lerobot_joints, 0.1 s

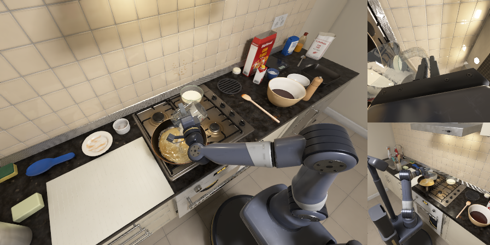R joints -46 27 89 70 -62 19, 577 267 290, 98 -18 6, -2 22 98, 9. Torso joints 467. Base. Camera 137 483 792, 56 -29 -78, -47 -88 -1
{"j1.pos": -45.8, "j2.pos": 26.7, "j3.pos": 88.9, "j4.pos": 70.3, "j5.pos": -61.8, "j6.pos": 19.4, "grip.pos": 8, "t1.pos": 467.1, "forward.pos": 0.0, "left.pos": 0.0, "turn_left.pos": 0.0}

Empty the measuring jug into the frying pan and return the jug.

{"j1.pos": -47.5, "j2.pos": 28.6, "j3.pos": 87.3, "j4.pos": 69.2, "j5.pos": -63.8, "j6.pos": 14.2, "grip.pos": 0, "t1.pos": 467.2, "forward.pos": 0.0, "left.pos": -0.1, "turn_left.pos": 0.0}
